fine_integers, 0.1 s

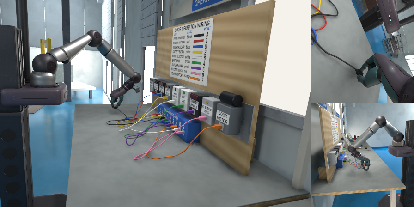R 447 224 44, -10 35 -93, -96 -28 0, 3, tips 15 33 124, 16 59 125, 7 44 63, -10 41 57, -22 41 51. Base. Camera 228 -1247 392, 32 93 -21, 95 -31 6
44682,22421,4390,-23026,17362,4389,317,1513,3329,12374,1575,5872,12498,679,4420,6325,-975,4124,5690,-2164,4103,5139,0,0,0

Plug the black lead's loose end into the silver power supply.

44793,22403,5615,-20038,20249,3949,0,1708,4973,11810,1837,4262,11897,678,4495,6274,-1065,4189,5625,-2156,4172,5077,-10,1,1
